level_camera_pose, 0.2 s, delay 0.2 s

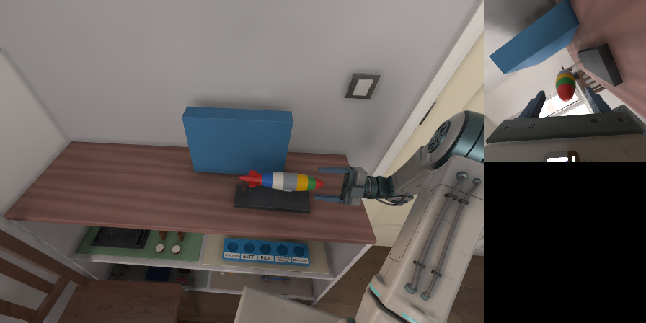R 241 543 433, -99 3 12, -3 90 -44, 80. Base. Head 17 46. Camera 1493, 0 72 70, 100 0 0
R560636358401503512497590456080 B500500500 E500500

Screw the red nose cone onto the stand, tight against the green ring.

R568634357401503512497590456080
